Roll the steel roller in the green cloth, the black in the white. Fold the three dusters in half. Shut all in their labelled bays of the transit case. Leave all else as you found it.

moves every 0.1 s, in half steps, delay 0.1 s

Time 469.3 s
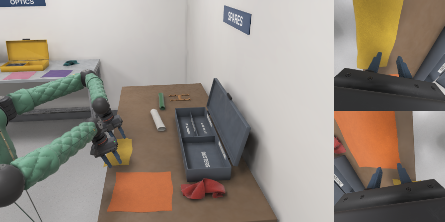C525 R440700530534594502406534495042e377632410 L437700589534594502594466505042e370647701

R551490421499502518500e484516475 L554488421499502518500
R551490421499502518500e489516481 L552492419499502518500
R550494419499502518500e492516486 L552494419499502518500
R548494420499502518500e497514492 L552494422499502516500
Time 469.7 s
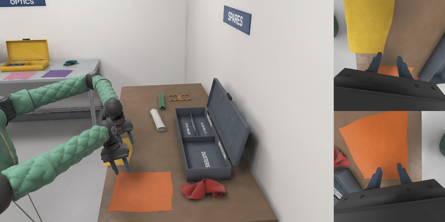C525 R449699515523597502403523496042e374633405 L447698574522598501597478504042e381647687

R551494421497502517500e499512496 L554494421499502516500
R551494421497502517500 L554494421499502516500
R547494426499502516500 L550494426499502516500
R540494433499502516500 L544494435498502514500
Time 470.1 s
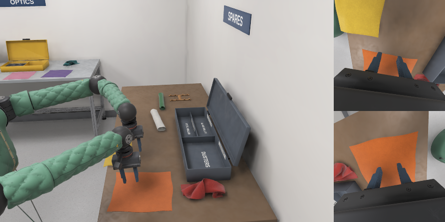C525 R460698498509600501401509497042e372635402 L459698557509600501600491502042e391647667

R530492450498502511500 L533494451498500511500e528508420
R521492467498502507500 L522494466499500506500
R509494486500500503500 L511494485500500503500
R502496496 L502496496
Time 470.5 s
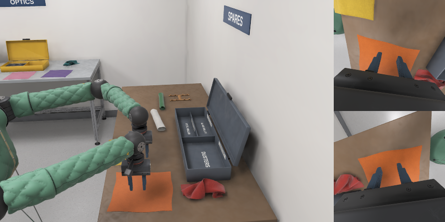C525 R468698487500600500400500498042e372636402 L467698545500600500600500502042e397647652

hold
hold
hold
hold
R497496502
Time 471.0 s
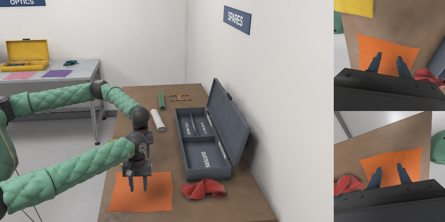C525 R468698486500600501400500498042e372637402 L467697545500600500600500502042e397648651

R496496505 L498498504
hold
R498496504 L498496504
hold
L497496502
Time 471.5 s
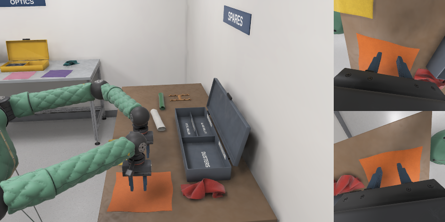C525 R468698486500600501400500498042e372637402 L467697545500600500600500502042e397648651

R498498501500500500491 L497498502500500500491
R498506501 L497508502
R497518502e514508512 L498520501
R498540501 L498542501
R498556501 L497558500
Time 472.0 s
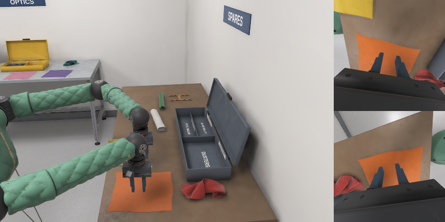C525 R468701486500600501400500498033e373638402 L467701545500600500600500502033e398650651

R497568500 L497568500
R497566500e515532511 L497566500e506540488
R497556500 L497556500
R497544502 L496544501
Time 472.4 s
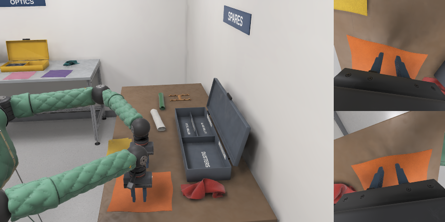C525 R468714486500600501400500498033e373642402 L467714545499600500600501502033e398656651

R497530502 L497530502
R498518501 L500518503
R498508501 L498508501
R497504500 L498506501
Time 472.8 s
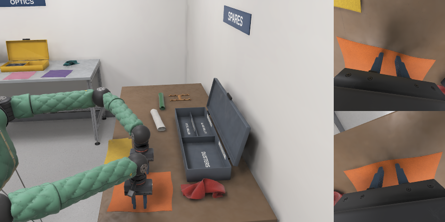C525 R468721486500600501400500498033e374646402 L467721545500600500600500502033e398660651

R497502502 L498504501
R497502502
L497500502
R498500501
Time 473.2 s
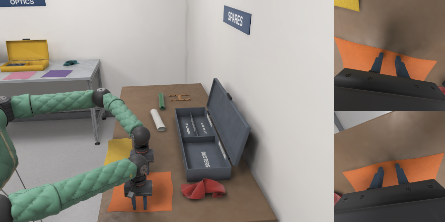C525 R468722486500600501400500498033e374646402 L467722545500600500600500502033e398661651

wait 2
R498500501500500500491 L498500501500500500490
L498500501500500500490
L498500501500500500490
hold
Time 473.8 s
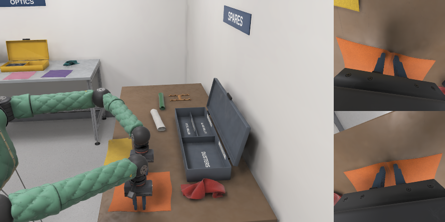C525 R468722486500600501400500498024e374646402 L467722545500600500600500502024e398661651

R498500501499500498494 L497500502500500500494
hold
hold
hold
R498500501500500500492 L497500502500500500493
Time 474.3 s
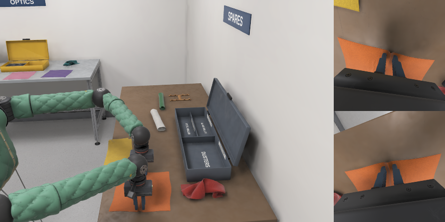C525 R468722486501600500400501498018e374646402 L467722545500600500600500502018e398661651

hold
hold
hold
R498500501500500500495 L498500501500500500495
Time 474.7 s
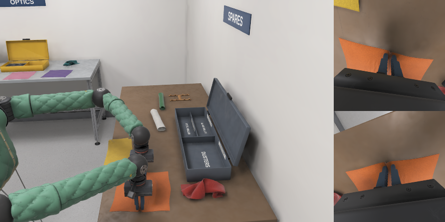C525 R468722486500600500400500498010e374646402 L467722545500600500600500502011e398661651

R498500501500500500495 L498500501500500500495
hold
hold
hold
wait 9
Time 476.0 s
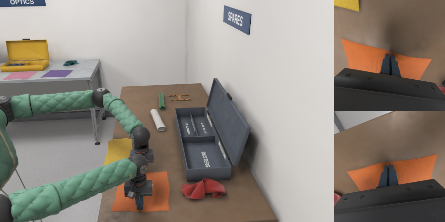C525 R468722486500600500400500498003e374646402 L467722545500600500600500502003e398661651

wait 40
R498494501 L497494502
R498488501 L497488502
R498474501 L498474501
R496460501e507488510 L498458501
R496444501e508482511 L497442502
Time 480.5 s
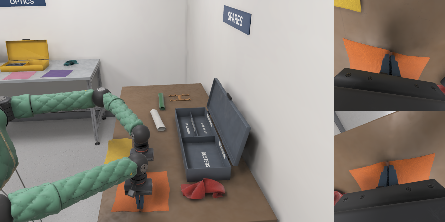C525 R468719486500600500400500498003e374646402 L467719545500600500600500502003e398660651

R497432502e505478511 L497434502
R497424502 L497424502e502468486
R500420503 L498420501
R498416504 L500414503
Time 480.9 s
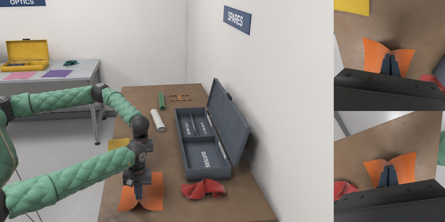C525 R468704486500600501400500498003e372638402 L467703545500600500600500502003e397650651

R497418510 L496422508
R495426526 L493428528
R493438548e526476538 L491440549500498500500e490478527
R491456566498498501500e533478545 L490458567e486486538
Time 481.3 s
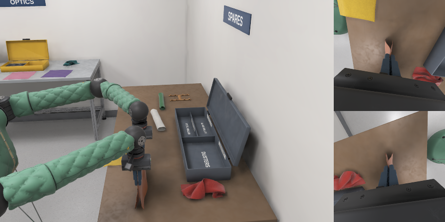C525 R468691489500600501400500497003e373634403 L466690548500600500600500502003e396646653

R491472576e537486550 L486472575e483496547
R489482580500498500500e539496550 L486484579e481504551
R489488580e538498552 L486488579500498500500e479506553
R490490577500498500500e539498553 L486490579e478508551
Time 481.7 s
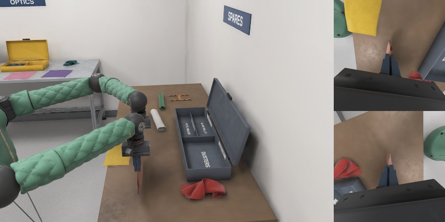C525 R466685507500600500400500496003e379629414 L464685566500600500600500503003e390642668

R490494577e539500556 L485494578e478512551
R489496583500498500500e541500559 L486496582500498500500e475514551
R489498583e539502560 L486498582e475514551
R489498583e538504562 L486500582501498502500e473514552
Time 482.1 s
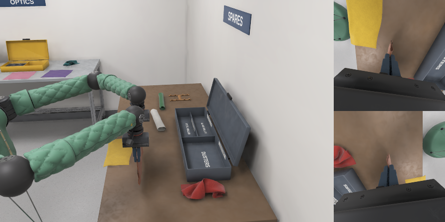C525 R464685521500600500400500495003e384627421 L462685580501600500600499504003e385643678

R490500582500498500500e536504563 L486500579e473514547
R490500582e536504566 L486500579501498502500e470514550
R491498579500498500500e535506564 L486498579500498500500e470512544
R490498577e533506565 L486498579500498500500e469514545
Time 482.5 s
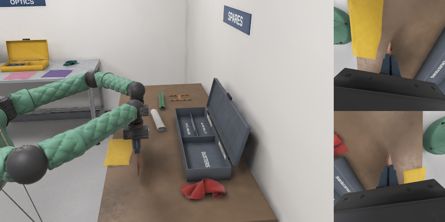C525 R463685538500600500400500494003e390626432 L459685597500600500600500505003e378644691

R488500578502498499500e531508566 L487498577e469514542
R488500578e531508569 L487500577500498500500e470514540
R492500573500498500500e530508568 L487498574e469512535
R491500566e527510564 L487498567e474512532
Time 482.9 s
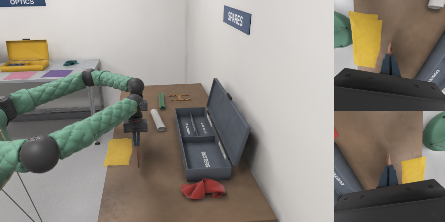C525 R461686555500600500400500493003e395625444 L457686613500600500600500507003e369645702

R491500556e521510556 L490498557e481510524
R494498542502498499500 L492500543501498502500
R495498534 L492496533
R495498524 L494496522
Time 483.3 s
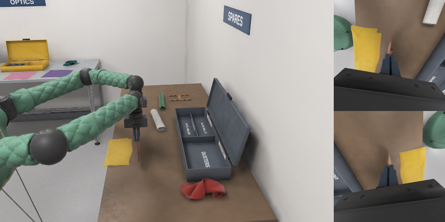C525 R460686566500600500400500492003e399625454 L455686625499600500600501507003e362646709

R495496514 L497496512
R496496505 L498498504
hold
hold
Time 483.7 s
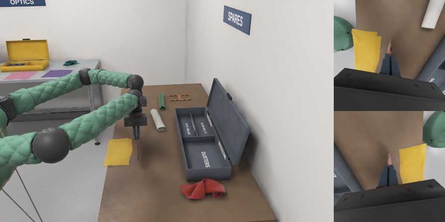C525 R459686569500600500400500492003e399625457 L455686628499600500600501508003e361647711

R499496498
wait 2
R498496497 L498494497
R498496494 L498494494
hold
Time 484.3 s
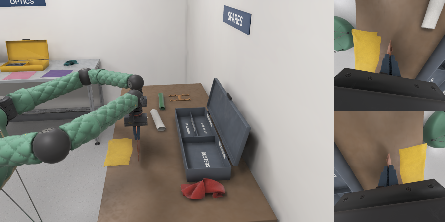C525 R459686569500600500400500492003e400625457 L455686628499600500600501508003e361647711

hold
hold
hold
R493500498500500497500 L493500498499500496500
R488504497501500494500 L486504498500500493500
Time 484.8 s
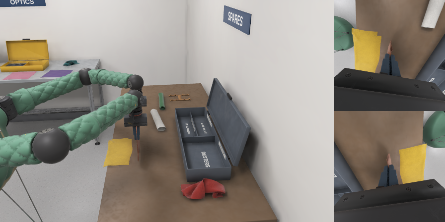C525 R459686569500600500400500492003e399625457 L455686627499600500600501508003e361647711

R475510496500500490500 L476510498502500489500
R466514495501500484500e496498488 L466514498501500484500
R458520496502500479500 L460520497502500479500
R453524497502500476500 L453524497502500476500
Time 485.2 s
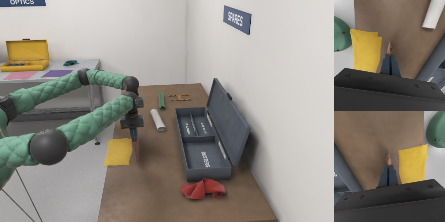C525 R455689569507600501401507492003e398624453 L451689627507600500599493508003e357648715

R456528498502500476500 L455526496502500476500
R458528496503500473500 L456528498503500473500e462516530
R458530496501500472500 L458530496501500472500
R458530496501500472500 L458530496501500472500
